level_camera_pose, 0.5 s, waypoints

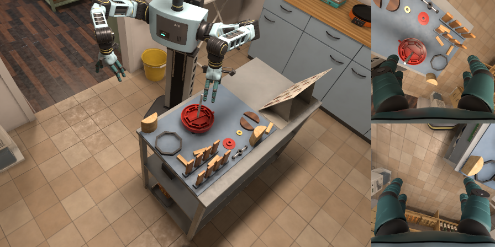R -296 944 1001, 0 100 0, 92 0 -40, 112, tips 19 -66 131, 19 66 131, -19 66 131, -19 -66 131. L 203 871 851, 7 99 -15, -29 -12 -95, 112, tips 19 72 128, 19 -72 128, -19 -72 128, -19 72 128. Base. Camera 1285, 7 80 60, 100 -9 0
R426736500500600500592500460112t500500500i500500500m500500500r500500500 L551718463507599485471488405112t500500500i500500500m500500500r500500500 B500500500

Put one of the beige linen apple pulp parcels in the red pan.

L600708468518595476558470424112
